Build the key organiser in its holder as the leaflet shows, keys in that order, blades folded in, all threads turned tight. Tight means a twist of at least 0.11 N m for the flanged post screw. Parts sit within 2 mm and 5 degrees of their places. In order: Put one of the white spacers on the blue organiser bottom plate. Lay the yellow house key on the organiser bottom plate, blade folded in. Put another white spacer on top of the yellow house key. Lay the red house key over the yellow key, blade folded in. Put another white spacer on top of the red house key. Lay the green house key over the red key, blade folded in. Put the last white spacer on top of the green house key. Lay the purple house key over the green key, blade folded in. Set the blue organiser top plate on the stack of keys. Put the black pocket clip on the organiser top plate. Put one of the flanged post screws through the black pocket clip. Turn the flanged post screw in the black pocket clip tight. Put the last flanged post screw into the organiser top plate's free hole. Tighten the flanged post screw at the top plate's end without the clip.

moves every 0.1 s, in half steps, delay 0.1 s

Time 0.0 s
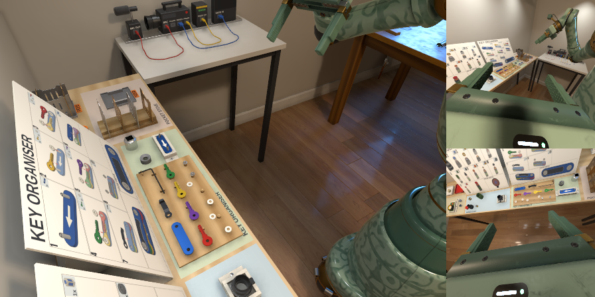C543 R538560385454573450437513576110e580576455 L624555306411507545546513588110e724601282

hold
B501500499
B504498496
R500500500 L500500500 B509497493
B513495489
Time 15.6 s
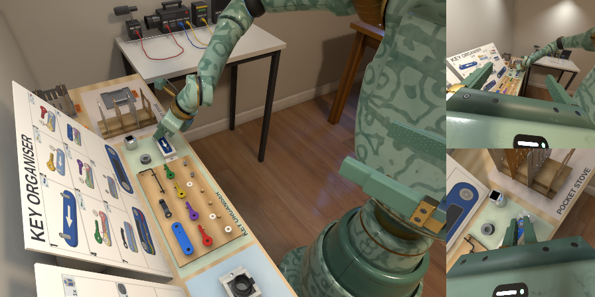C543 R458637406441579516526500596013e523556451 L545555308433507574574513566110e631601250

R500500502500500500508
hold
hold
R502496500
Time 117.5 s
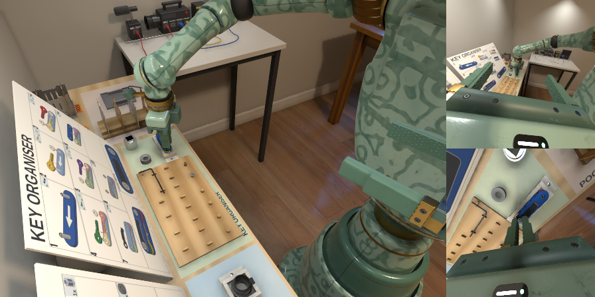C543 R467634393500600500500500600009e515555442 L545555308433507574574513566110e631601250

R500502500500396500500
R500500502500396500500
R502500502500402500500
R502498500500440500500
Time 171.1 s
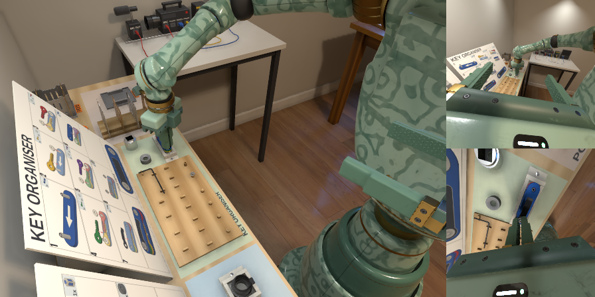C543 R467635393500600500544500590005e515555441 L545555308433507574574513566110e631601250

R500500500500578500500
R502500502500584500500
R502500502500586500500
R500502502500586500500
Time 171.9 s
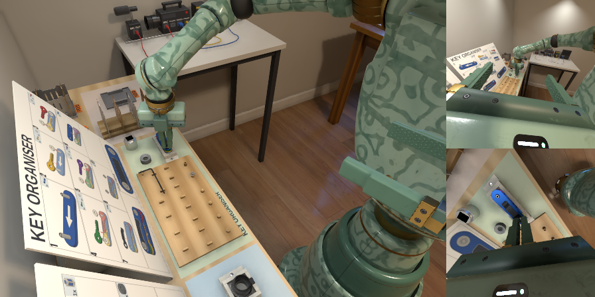C543 R467635392499600500600501495005e514553441 L545555308433507574574513566110e631601250

R502502502500586500500
R504502502500586500500
R504502502500586498500
R504502502500586498500
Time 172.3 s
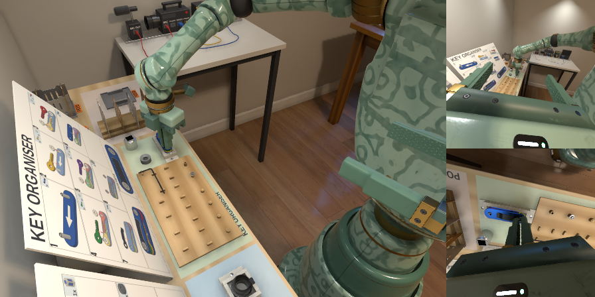C543 R467635392499600500576501435005e514553441 L545555308433507574574513566110e631601250

R504502500500586498500
R504502500498586500500
R504502498498566500510
R504502500500532498507
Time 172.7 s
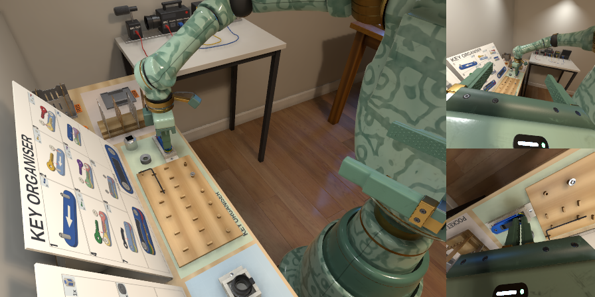C543 R467635393499600500521500402006e514553441 L545555308433507574574513566110e631601250

R502502500500508498500
hold
hold
hold
hold
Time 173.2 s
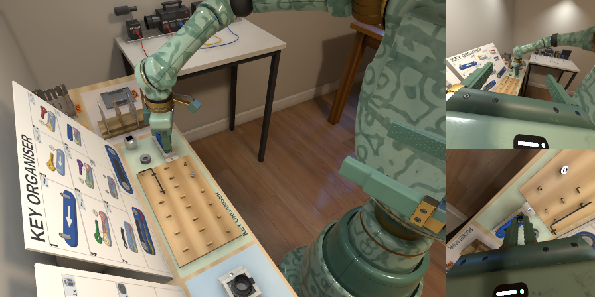C543 R467635393500600500507500400013e514553441 L545555308433507574574513566110e631601250

hold
R502500500500478500503
R502500500500438500503e498498498
R500500500500410500503
R498498498500400500495
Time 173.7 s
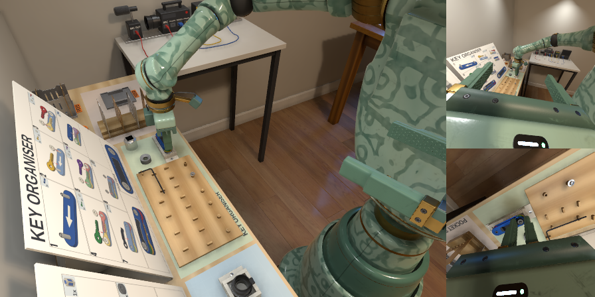C543 R467635393500600500536500407016e514552441 L545555308433507574574513566110e631601250

R500498498500400500500
R500500500500402500500
R500500502500402500500
R500498500500402500500
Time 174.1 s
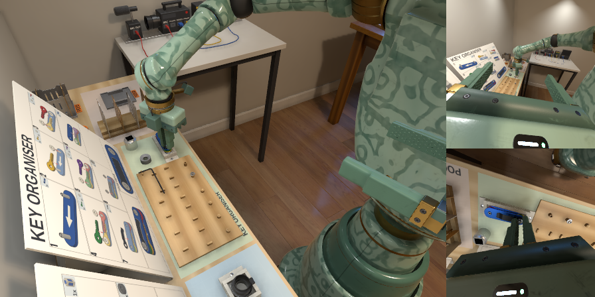C543 R467635393500600500590500457011e514553441 L545555308433507574574513566110e631601250

R500500500500402500500
R502500500500402500500e498498498
R500498500500402500500
R500498500500402500500
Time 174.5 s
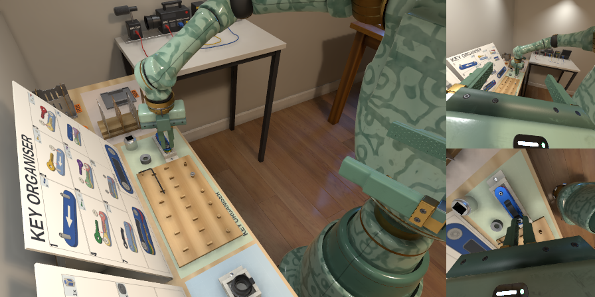C543 R467635392500600500595500530011e514554441 L545555308433507574574513566110e631601250

R502502500502402500500
R500500500500402502500
R500498502500424500500
R500500502500464500500
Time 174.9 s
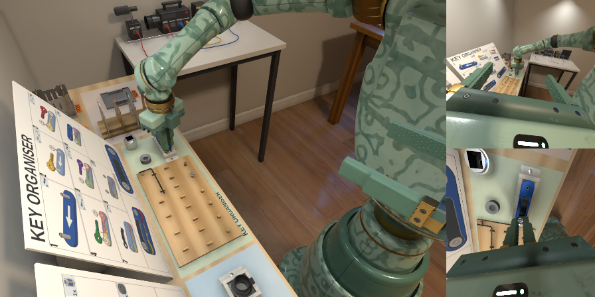C543 R467635393500600500552500586011e515555441 L545555308433507574574513566110e631601250

hold
R502500500500500500500
R502500500500500500489
hold
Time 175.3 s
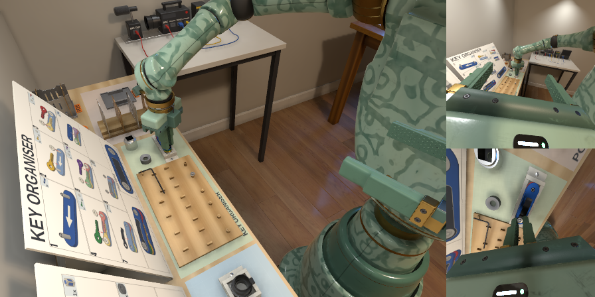C543 R467635393500600500543500590011e515555441 L545555308433507574574513566110e631601250

R500500500
hold
hold
hold
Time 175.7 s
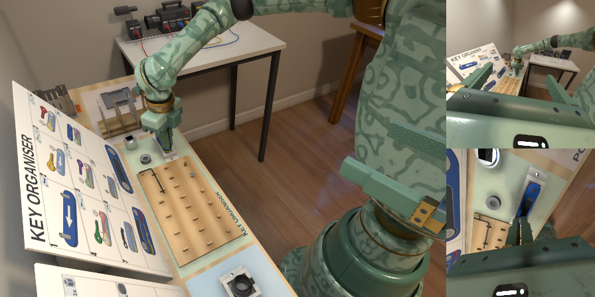C543 R467635393500600500543500590005e515555441 L545555308433507574574513566110e631601250

R500500500500506500500
R500500500500536500500
R502500500500570500500
R502500502500584500500
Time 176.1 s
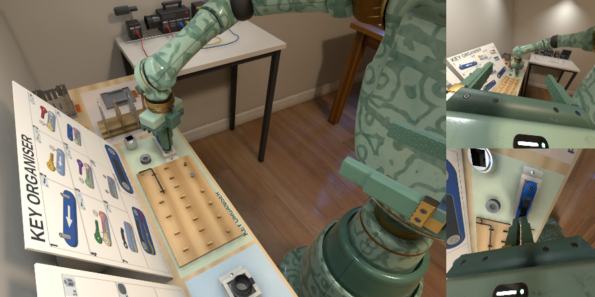C543 R467635392500600500559500580006e515555441 L545555308433507574574513566110e631601250

R502500502500586500500
R500502502500586500500e496492498
R500500502500586500500
R502500502500586500500
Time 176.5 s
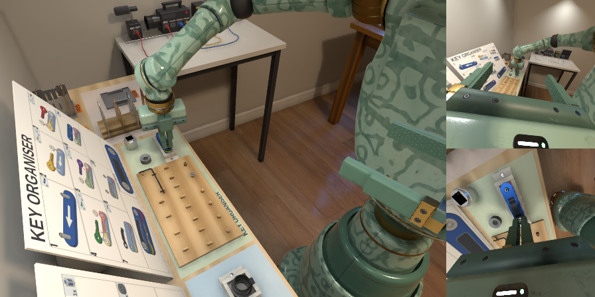C543 R467635392500600500596500528005e514554441 L545555308433507574574513566110e631601250

R502502500500586500500
R502502500500586498500
R502502500500588498500
R502502502500586500500
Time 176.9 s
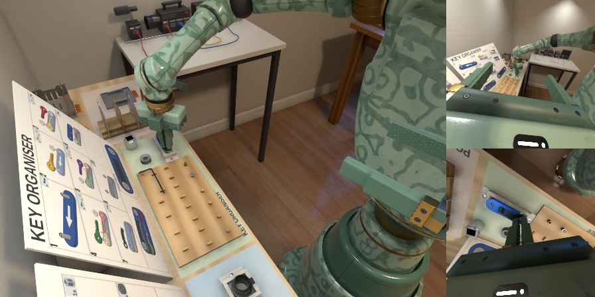C543 R467635392500600500593500463006e514553441 L545555308433507574574513566110e631602250

R504502502498586500500
R504502500498586500500
R504502500500586498500
R504502498500586498500e496492496
